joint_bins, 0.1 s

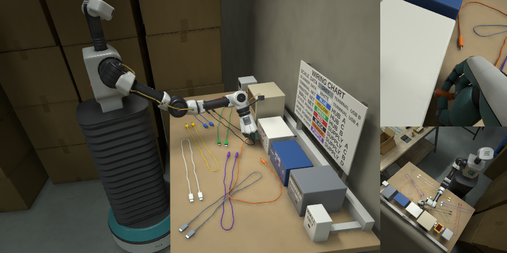R joints 48 13 44 -23 -82 113, 606 -458 870, 37 2 -93, -38 -91 -17, 1, tips 17 34 106, 18 56 108, 6 45 62, -10 43 56, -22 41 51. Torso joints 370. Base. Camera -33 -1372 1658, 26 81 -53, 93 -37 -10

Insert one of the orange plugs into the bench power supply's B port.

130 128 124 127 129 129 0 128 132 125 128 125 125 128 128 128 128 128 128 128 128 128 128 128 128 128
